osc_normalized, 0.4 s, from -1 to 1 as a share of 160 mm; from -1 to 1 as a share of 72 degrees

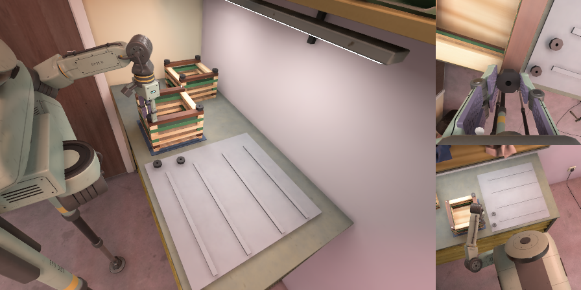R 488 217 193, 0 0 -100, 29 -96 0, 32. Base. Camera 357 -448 674, 41 59 -69, 87 -49 10

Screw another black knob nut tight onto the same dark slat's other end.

[0.000, 0.000, 0.000, 0.000, -0.001, -0.631, 0.63, 0.000, 0.000, 0.000]
